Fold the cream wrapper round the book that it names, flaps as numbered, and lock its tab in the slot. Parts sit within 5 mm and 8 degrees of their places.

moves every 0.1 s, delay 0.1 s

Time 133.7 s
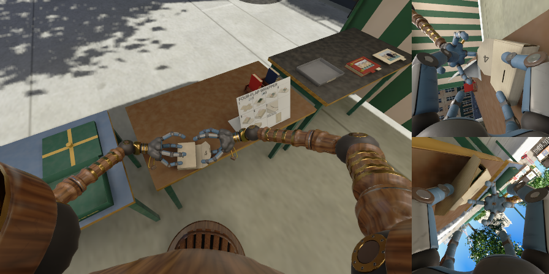C557 R496710371407537493463407498160t500410679i590500679m500590679r410500679e619621315 L465713368596527509487569428131t500576679i576500679m500425679r425501679e367646274

R500500499
hold
Lr493505500
Rt500501500
R499500499 Lt500508499
R495504499
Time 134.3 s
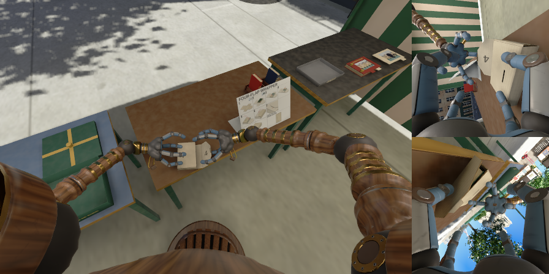C557 R496710371408538494463407498160t500410679i590500679m500590679r410500679e619621315 L465713368596527509487569428131t500575680i576500679m500425679r425500679e367646274

R492506499t500500499 Lr493505499
R491500499
R492490499
R490484498
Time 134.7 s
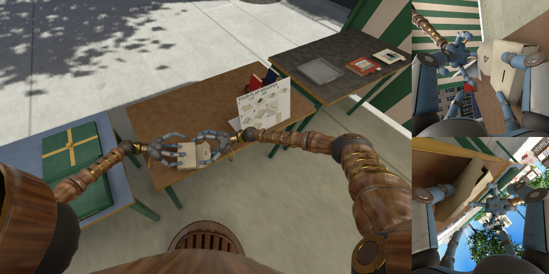C557 R493710371408538493462407498161t500410678i590500679m500590679r410500679e618621317 L465713368596527509487569428131t500575679i576500679m500425679r425500679e367646274

R488482498500500503500
R486483498500500504500t500502501
R484486498500500505500 Lr492505499
R482489498500500506500
